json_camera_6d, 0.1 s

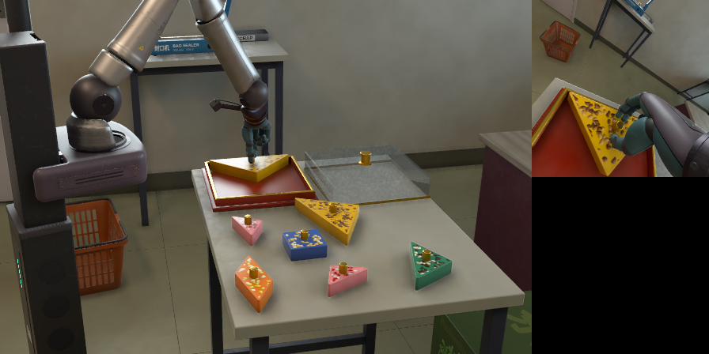R -42 -60 2014, 0 93 36, 4 -36 93, 32, tips 13 24 124, 22 71 125, 5 72 125, -10 40 66, -22 39 60. Base. Camera 792, 0 -92 -39
{"arm": {"position": [-0.042, -0.060, 2.014], "rotation": [-0.999, -0.017, 0.033, 0.037, -0.361, 0.932], "gripper": 0.032, "thumb": [0.013, 0.024, 0.124], "index": [0.022, 0.071, 0.125], "middle": [0.005, 0.072, 0.125], "ring": [-0.010, 0.040, 0.066], "little": [-0.022, 0.039, 0.060]}, "base": [0.000, 0.000, 0.000]}

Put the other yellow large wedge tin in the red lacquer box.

{"arm": {"position": [-0.041, -0.076, 2.004], "rotation": [-1.000, -0.012, 0.021, 0.024, -0.364, 0.931], "gripper": 0.031, "thumb": [0.015, 0.026, 0.124], "index": [0.024, 0.071, 0.125], "middle": [0.006, 0.071, 0.125], "ring": [-0.010, 0.040, 0.066], "little": [-0.021, 0.039, 0.059]}, "base": [0.000, 0.000, 0.000]}
